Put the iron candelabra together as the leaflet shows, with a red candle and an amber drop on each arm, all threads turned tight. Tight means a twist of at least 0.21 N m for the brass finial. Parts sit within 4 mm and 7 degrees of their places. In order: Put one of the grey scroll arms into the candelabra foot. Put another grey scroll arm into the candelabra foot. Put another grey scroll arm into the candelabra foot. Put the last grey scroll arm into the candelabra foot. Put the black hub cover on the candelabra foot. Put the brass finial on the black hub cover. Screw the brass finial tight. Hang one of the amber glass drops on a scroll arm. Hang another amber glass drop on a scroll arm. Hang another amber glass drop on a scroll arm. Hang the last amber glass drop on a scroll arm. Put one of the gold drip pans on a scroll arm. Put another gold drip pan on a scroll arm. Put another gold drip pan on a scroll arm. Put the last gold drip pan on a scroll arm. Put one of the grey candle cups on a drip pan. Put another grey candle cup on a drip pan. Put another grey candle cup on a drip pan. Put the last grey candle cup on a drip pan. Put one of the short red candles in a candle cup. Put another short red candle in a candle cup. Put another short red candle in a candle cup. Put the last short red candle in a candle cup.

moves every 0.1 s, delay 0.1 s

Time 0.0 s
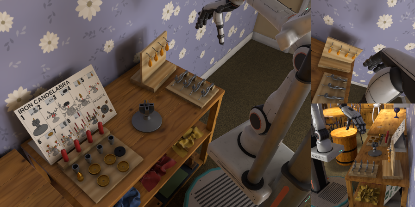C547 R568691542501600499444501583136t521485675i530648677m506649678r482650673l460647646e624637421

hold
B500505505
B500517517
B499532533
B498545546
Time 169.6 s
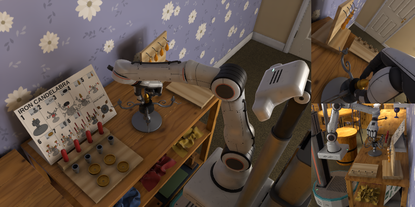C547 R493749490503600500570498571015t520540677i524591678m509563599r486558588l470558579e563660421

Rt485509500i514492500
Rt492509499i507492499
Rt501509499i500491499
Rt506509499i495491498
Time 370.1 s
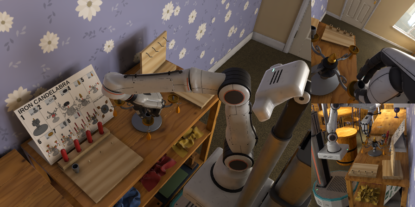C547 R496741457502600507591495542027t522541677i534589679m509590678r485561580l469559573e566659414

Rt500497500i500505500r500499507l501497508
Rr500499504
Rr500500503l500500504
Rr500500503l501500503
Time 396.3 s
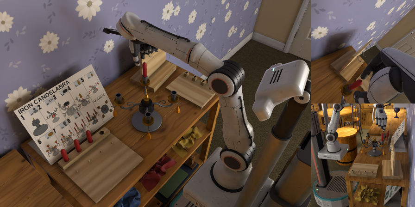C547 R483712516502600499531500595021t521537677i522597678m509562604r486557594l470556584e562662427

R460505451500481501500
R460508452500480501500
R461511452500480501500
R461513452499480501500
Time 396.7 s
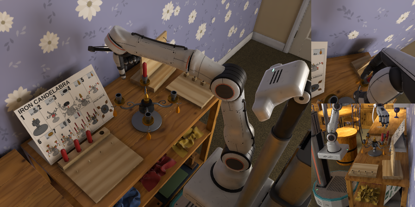C547 R466715495503600501502499600021t521537677i522597678m509562605r486557594l470555584e563661421

R460515452499480502500
R461516453499480502500
R462518454499480502500
R461520454499481502500
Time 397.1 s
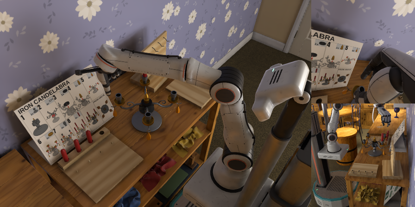C547 R448722474503600501472499596021t521537677i522597678m509562605r486557594l470555584e561661417

R462523454499481501500
R463524456499481501500
R464528457498482502500
R464531458498482502500
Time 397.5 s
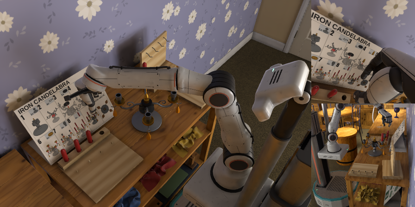C547 R432730457503600502449500586021t521537677i522597678m509562605r486557594l470555584e555663415

R468535462499484502500
R473538467499486502500
R482536477499490502500
R491529488499495502500
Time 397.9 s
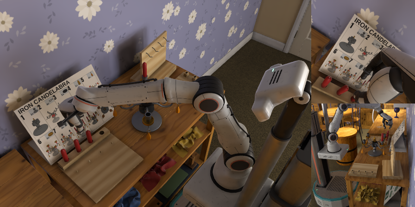C547 R417748439502600502428501569021t521537677i522597678m509562605r486557594l470555584e546667413

R497518496
R500508500
R502501501499500501500
hold
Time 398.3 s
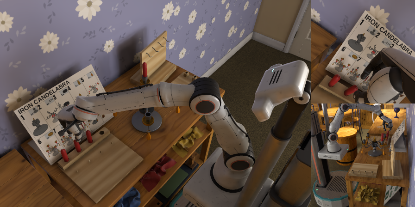C547 R415755437501600501426500567021t521537677i522597678m509562605r486557594l470555584e543668412

hold
hold
R501509500
R501519500
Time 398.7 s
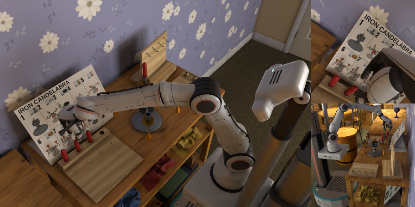C547 R415755437501600501426500567021t521537677i522597678m509562605r486557594l470555584e544668412

R501523500
R501519500
R502517500
R502514500
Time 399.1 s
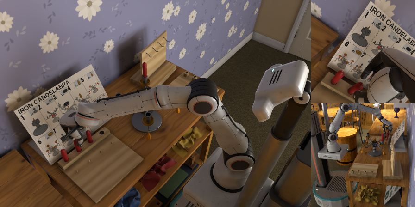C547 R415765437501600501426500567021t521537677i522597678m509562605r486557594l470555584e541669412

R501507501
hold
R502499500
Rt500503500i500498500
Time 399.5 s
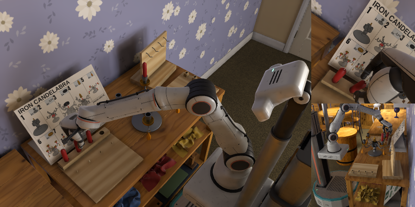C547 R415768437501600500426500567021t521537677i522597678m509562605r486557594l470555584e540670413

Rt500505500i500496500
Rt500505500i500496500
Rt500504500i500496500
Rt500504500i500496500
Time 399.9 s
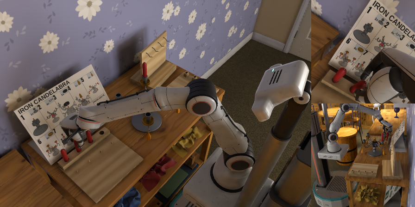C547 R415768437501600500426500567014t521542677i522594678m509562605r486557594l470555584e541670412

Rt500504500i500496500
Rt500504500i500495500
Rt500504500i500495500
Rt500504500i500495500
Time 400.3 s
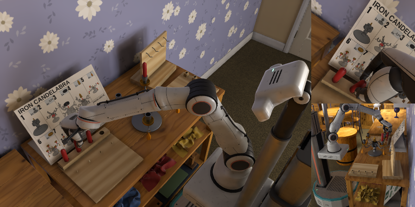C547 R415768437501600500426500567007t522547677i522588678m509562605r486557594l470555584e541670412

Rt500501500i500499500
Rt500505498i500495498m500500498r500500498l500500499
Rt501510497i502490497m500499495r500500496l501500496
Rt501512496i502488496r500500496l501501496
Rm500500495r500500496l501501496
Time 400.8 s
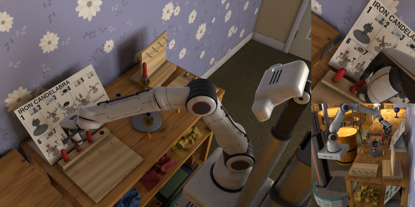C547 R415768437501600500426500567004t522548676i522586678m509562602r486557591l470555582e541670412

Rt501512497m500500495r500500496l501501496
Rr500501496
Rm500500496r500501496l500501497
R501497500m500500496r500501496l500501497
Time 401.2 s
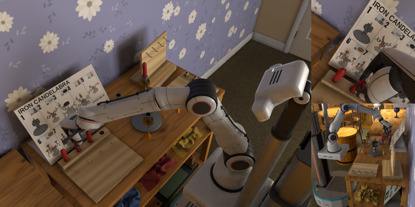C547 R415768437501600500426500567004t522548676i522586678m509562597r486557587l470557578e541670412

R501489500
R501478500m500500496r500501496l500501497
R502466501
R503458503500501500500m500501497r499502498l500501498
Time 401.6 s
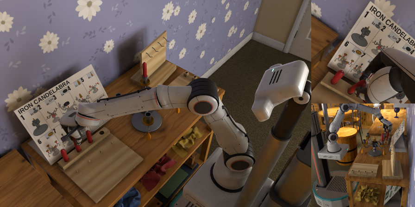C547 R415762437501600501426500567004t522548676i522586678m510562592r486558581l469558573e542669412

R508450508500503500500
R513444514500506500500m500502499r499502499
R520445522500509499500
R526452528500512499500
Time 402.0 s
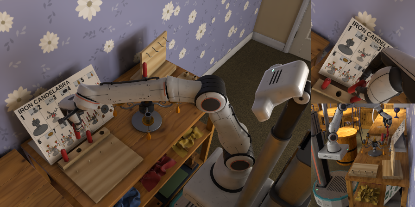C547 R419740442500600501431500572005t522548676i522586678m510564589r485560580l469559572e547666413

R531459534501514499500
R535465539501516499500
R538472542501517499500
R540478545501519498500
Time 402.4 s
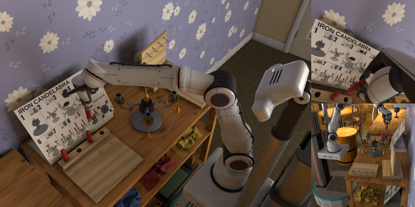C547 R432723457500600501449499586005t522548676i522586678m510564589r485560580l469559572e555662414

R540484545501519498500
R540489545501519498500
R540494544501519498500
R536500540501517498500
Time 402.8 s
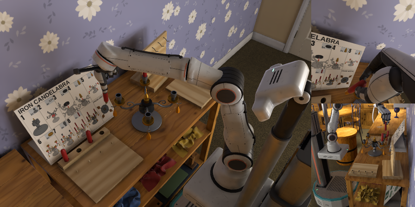C547 R450716476501600501475500597005t522548676i522586678m510564589r485560580l469559572e561661416

R526505529501512498500
R516507518501508498500
R508506508
hold
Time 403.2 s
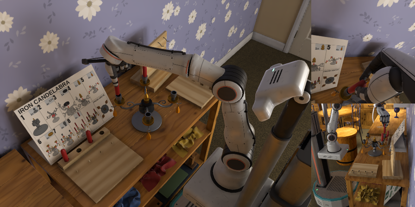C547 R459718486502600501490500599005t522549676i522586678m510564589r485560580l469559572e563660418

hold
hold
R501500500
R500502500
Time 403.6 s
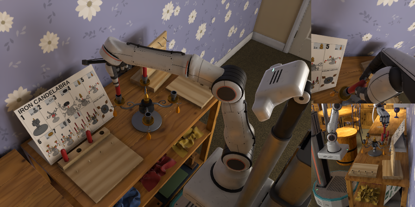C547 R459719487504600501491499600005t522549676i522586678m510564589r485560580l469559572e563660418

R500503500
R501503500
R502502500
R502502500
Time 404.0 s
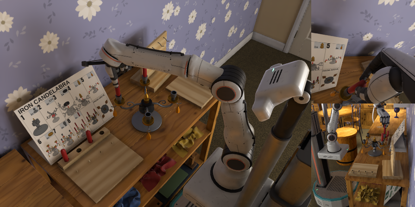C547 R459720487504600501491499600005t522549676i522586678m510564589r485560580l469559572e562660418

R501502500
R501503500
R502504500
R502504500
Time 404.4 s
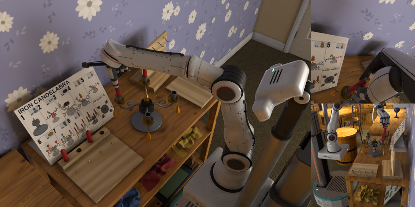C547 R459722487504600501491499600005t522549676i522586678m510564589r485560580l469559572e563660418

R502504500
R501504500
R501503500
R502503500
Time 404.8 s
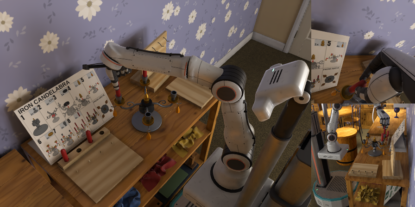C547 R459724487504600501491499600005t522549676i522586678m510564589r485560580l469559572e563660418

R502503500
hold
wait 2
Rt501506498i501494498
Rt501500500i500499500
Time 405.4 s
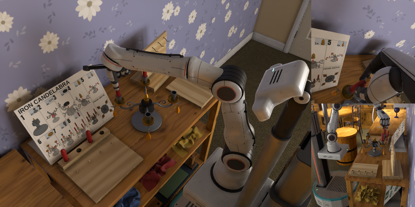C547 R459726487504600501491499600005t522548676i522586678m510564589r485560580l469559572e563660418

Rt500499500i500501500
Rt500499500i500502500
Rt500498500i500502500
Rt500497500i500502500
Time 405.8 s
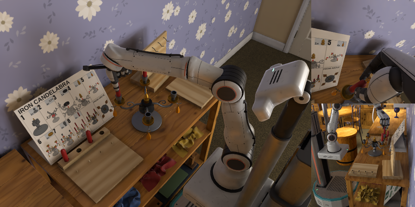C547 R459725487504600501491499600008t522546677i522588678m510564589r485560580l469559572e563660418

Rt499491500i499508500m500497504r500499502l501498504
Rt500492500i499506500m500499505r500497509l500498505
Ri499504500m499499510l501497505
Rt500498500i500501500r500499504l501499506
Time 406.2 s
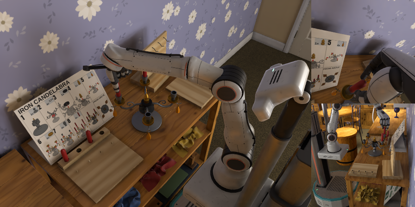C547 R459725487504600501491499600019t521538677i521595678m510562594r486558586l469557576e563660418

Rm499500504r500500503
Rm500500503r500500503l500501504
R501493500m500500503r500500503l500500503
R501484500m500500503r500500503
